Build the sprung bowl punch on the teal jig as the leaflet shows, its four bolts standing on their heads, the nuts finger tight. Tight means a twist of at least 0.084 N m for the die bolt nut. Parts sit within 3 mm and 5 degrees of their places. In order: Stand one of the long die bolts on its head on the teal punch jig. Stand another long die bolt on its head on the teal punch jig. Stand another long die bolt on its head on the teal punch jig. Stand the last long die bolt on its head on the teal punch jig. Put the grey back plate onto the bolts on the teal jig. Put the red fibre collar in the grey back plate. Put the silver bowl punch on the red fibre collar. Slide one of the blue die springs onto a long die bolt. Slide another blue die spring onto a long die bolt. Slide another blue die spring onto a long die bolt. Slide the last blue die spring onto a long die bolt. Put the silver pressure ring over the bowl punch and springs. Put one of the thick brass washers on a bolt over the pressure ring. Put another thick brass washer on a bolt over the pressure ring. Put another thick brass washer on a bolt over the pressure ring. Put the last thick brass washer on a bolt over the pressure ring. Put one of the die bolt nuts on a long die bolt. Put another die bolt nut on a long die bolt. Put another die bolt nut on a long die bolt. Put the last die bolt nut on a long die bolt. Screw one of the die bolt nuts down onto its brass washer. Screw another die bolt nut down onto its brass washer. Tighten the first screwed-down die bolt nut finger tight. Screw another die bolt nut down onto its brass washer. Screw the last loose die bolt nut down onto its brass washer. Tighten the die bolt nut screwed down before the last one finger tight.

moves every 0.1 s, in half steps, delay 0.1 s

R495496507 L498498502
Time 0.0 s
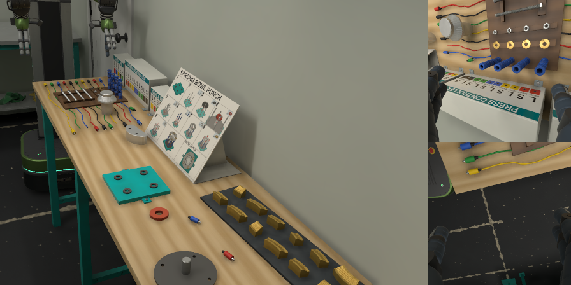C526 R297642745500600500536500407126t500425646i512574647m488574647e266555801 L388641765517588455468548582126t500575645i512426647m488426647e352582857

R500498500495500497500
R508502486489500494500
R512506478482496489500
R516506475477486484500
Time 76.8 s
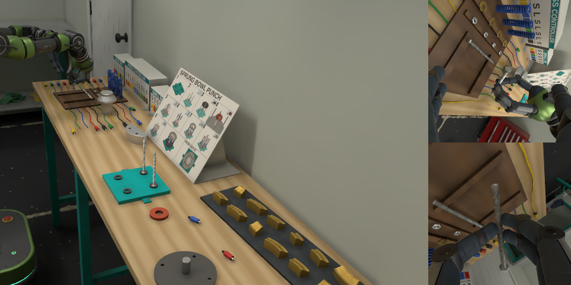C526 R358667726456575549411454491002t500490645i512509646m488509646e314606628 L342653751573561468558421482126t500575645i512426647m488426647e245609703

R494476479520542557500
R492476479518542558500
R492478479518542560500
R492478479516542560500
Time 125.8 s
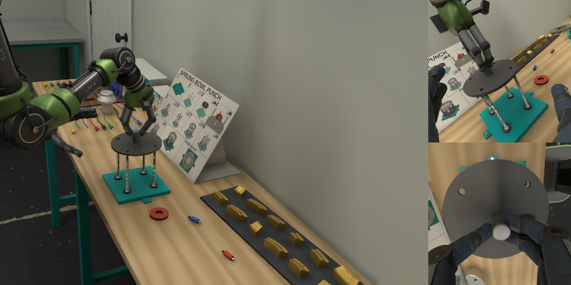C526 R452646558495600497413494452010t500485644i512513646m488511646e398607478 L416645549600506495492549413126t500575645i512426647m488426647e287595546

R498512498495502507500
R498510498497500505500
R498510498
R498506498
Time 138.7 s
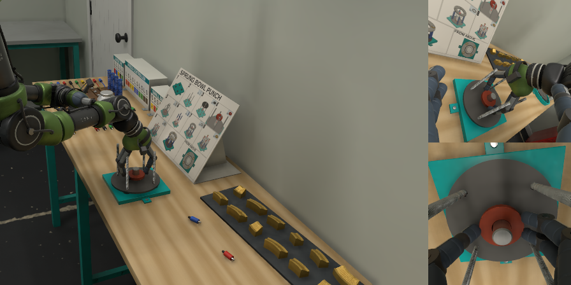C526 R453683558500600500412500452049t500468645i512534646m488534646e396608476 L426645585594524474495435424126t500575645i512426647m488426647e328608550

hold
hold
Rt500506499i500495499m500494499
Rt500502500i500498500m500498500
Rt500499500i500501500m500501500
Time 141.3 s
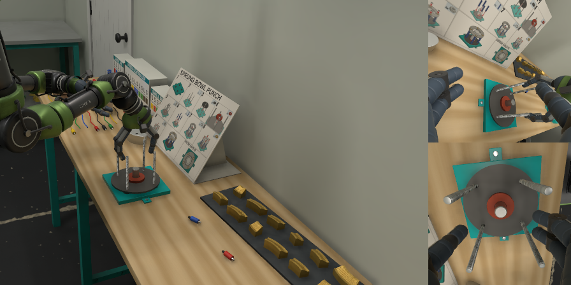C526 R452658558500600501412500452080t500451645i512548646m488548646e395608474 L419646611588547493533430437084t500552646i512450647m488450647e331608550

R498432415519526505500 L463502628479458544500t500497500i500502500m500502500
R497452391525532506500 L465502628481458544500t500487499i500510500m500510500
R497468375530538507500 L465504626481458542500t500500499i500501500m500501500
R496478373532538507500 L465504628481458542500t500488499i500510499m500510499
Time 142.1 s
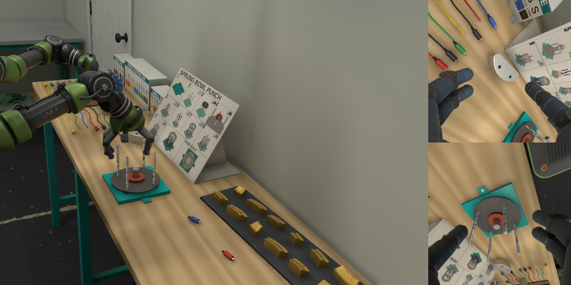C526 R452646524499595530401503488080t500451645i512548646m488548646e372606447 L407649656551585510585451482066t500542645i512459647m488459647e338608571

R498498466508510501500 L466514632481458544500
L467514629481458544500
L467516629481458542500
R500500498 L467516627481460542500
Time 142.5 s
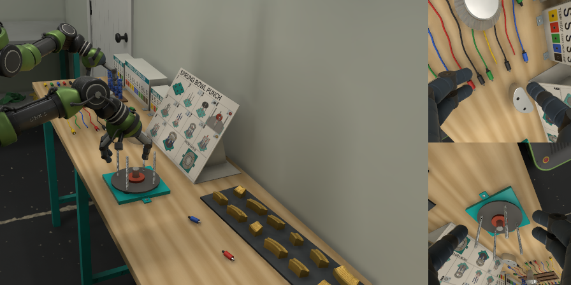C526 R452646520501594534400503492080t500451645i512548646m488548646e367605446 L401653679525596509596474509067t500543645i512458647m488458647e344604589

L470516619482464540500
L473516602484468535500
L480520572488476526500
L485522545495484517500
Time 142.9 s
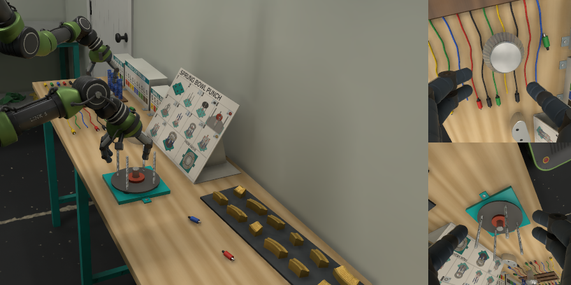C526 R452646520501594534400503492080t500451645i512548646m488548646e367605446 L396656697504600501595496530067t500543645i512458647m488458647e351593609

L491516520
L497508507501498504500
L500500500
hold
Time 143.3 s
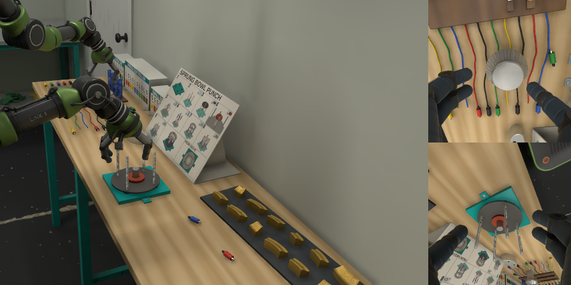C526 R452646520501594534400503492080t500451645i512548646m488548646e367605445 L395659700500600500595500533067t500543645i512458647m488458647e352591613

hold
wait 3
L499496494
hold
hold
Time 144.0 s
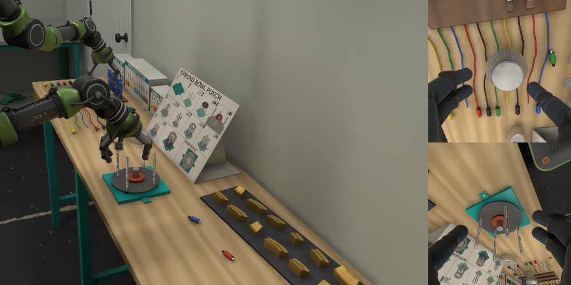C526 R452646520501594534400503492080t500451645i512548646m488548646e367605445 L395659700500600500595500533067t500543645i512458647m488458647e352591612

hold
L512508500
L522520500
L524538500500498500500
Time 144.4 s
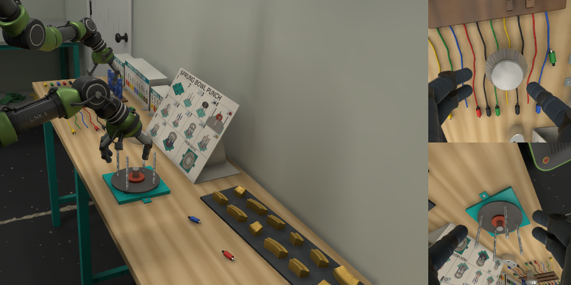C526 R452646520501594534400503492080t500451645i512548646m488548646e367605445 L396660700500600500595500532067t500543645i512458647m488458647e353590613

L516550499
L508548499
L502538498
L500520498
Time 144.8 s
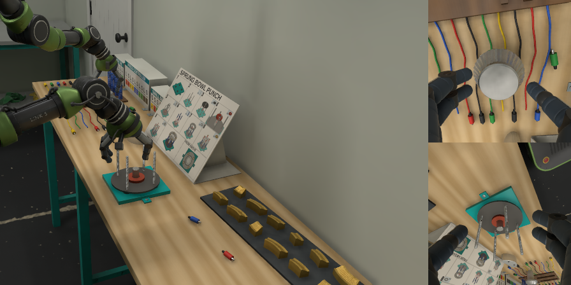C526 R452646520501594534400503492080t500451645i512548646m488548646e367605445 L399668700499600500594501533067t500543645i512458647m488458647e355587616

L499508496
hold
hold
hold
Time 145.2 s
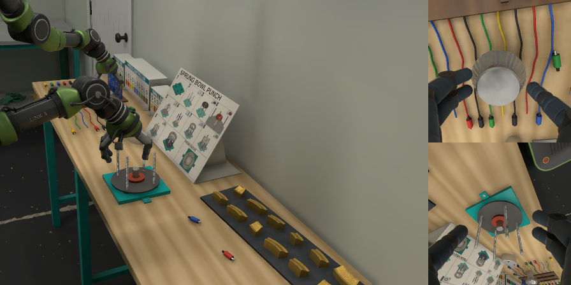C526 R452646520501594534400503492080t500451645i512548646m488548646e367605445 L399670700500600500594500533067t500543645i512458647m488458647e355587617

hold
Lt500495500i500505500m500505500
hold
Lt500495500i500505500m500505500
Lt500495500i500505500m500505500
Lt500495500i500505500m500505500
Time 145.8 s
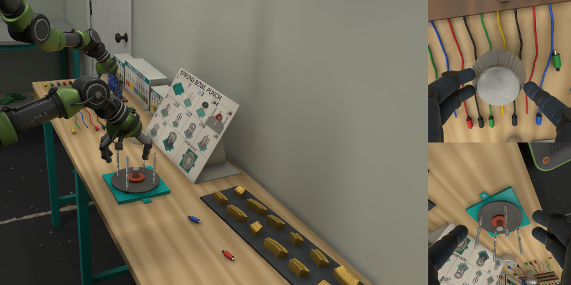C526 R452646520501594534400503492080t500451645i512548646m488548646e367605445 L399670700500600500594500533058t500538645i512463647m488463647e355587617

Lt500495500i500505500m500505500
Lt500495500i500505500m500505500
Lt500495500i500501500m500501500
Lt500494499i500505499m500505499
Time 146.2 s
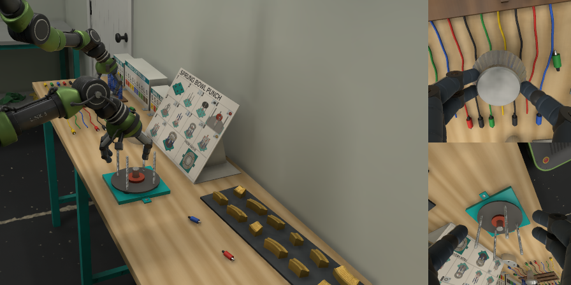C526 R452646520501594534400503492080t500451645i512548646m488548646e367605445 L399670700500600500594500533048t500532646i512467647m488467647e355587617

Lt500483495i500514496m500514496
Lt500473490i500523493m500523493
Lt500471489i500524493m500524493
Lt500471489i500525493m500524493
hold
Lm500525493
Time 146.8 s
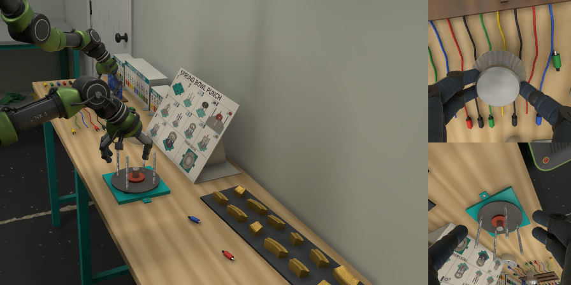C526 R452646520501594534400503492080t500451645i512548646m488548646e367605445 L399670700500600500594500533045t500531645i512468646m488469646e355587617

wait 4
L498494498
hold
hold
L500470498
L501446494500502498500
L511420470500508498500
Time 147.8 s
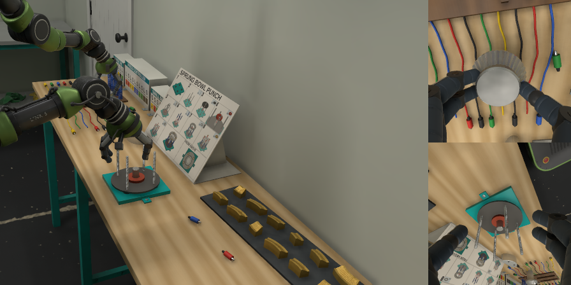C526 R452646520501594534400503492080t500451645i512548646m488548646e367605445 L398668700500600500594501533045t500531645i512468646m488468646e354588615

L520406442500516500500
L531410409500524500500
L538416392500528500500
L543426383500532500500
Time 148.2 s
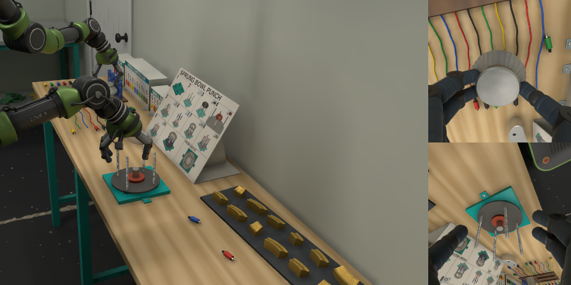C526 R452646520501594534400503492080t500451645i512548646m488548646e367605445 L402654691500600500597500524045t500530645i512468646m488468646e353596604

L544432381500534500500
L544438379498534500500
L546442376498534500500
L545446374498534500500
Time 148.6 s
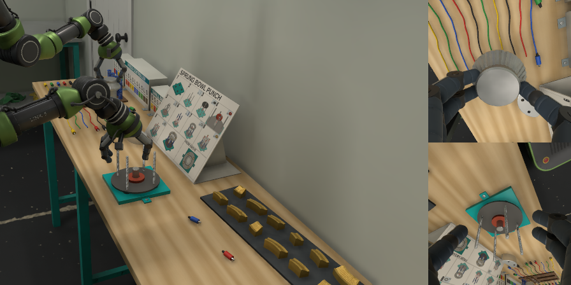C526 R452646520500594534400503492080t500451645i512548646m488548646e367605445 L410644671500600500600500505045t500530645i512468646m488468646e353601592

L545448374500536500500
L547452374498536500500
L547454372498536498500
L549458372498536498500
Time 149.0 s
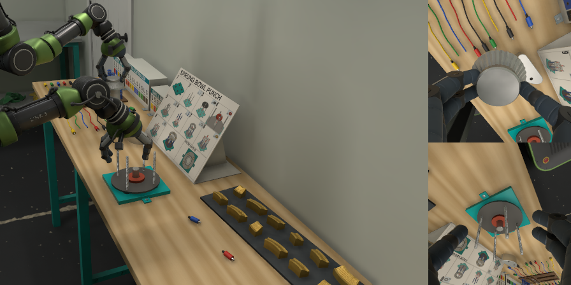C526 R452646520501594534400503492080t500451645i512548646m488548646e367605445 L417636650500600500599500484045t500530645i512468646m488468646e352604584

L547460370498536498500
L549464372500536500500
L547468370500536500500
L549472370500536500500
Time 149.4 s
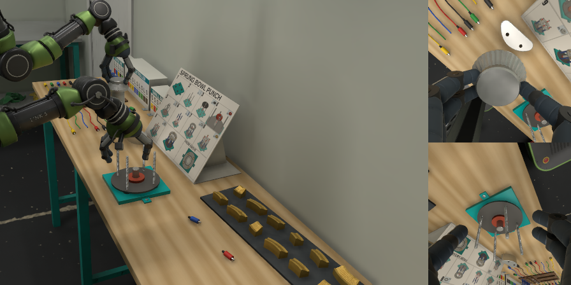C526 R452646520500594534400503492080t500451645i512548646m488548646e367605445 L426630629500600500593500464045t500530645i512468646m488468646e353606577

L548476368498536500500
L548480368498536500500
L548484368498536498500
L547488370498536498500
